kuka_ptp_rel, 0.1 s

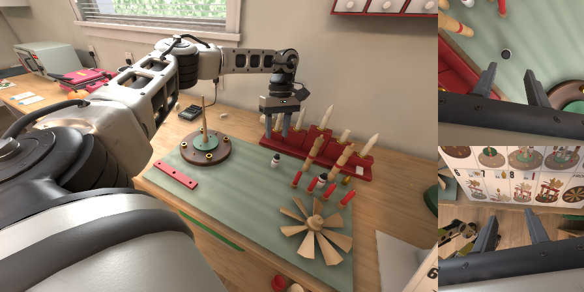R joints 143 98 -122 127 -82 80 -3, 367 -335 1095, 41 28 -87, 57 -82 0, 44. L joints 98 42 -105 65 -64 87 -104, 526 271 1003, -14 -24 -96, -83 56 -2, 45. Torso joints 447. Base. Head 49 41. Camera 96 64 1329, 50 57 -65, 75 -66 0

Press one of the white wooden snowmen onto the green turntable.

L: PTP_REL {A1 -1.15, A2 -1.91, A3 -0.13, A4 -1.68, A5 -0.93, A6 -0.05, A7 -3.55}
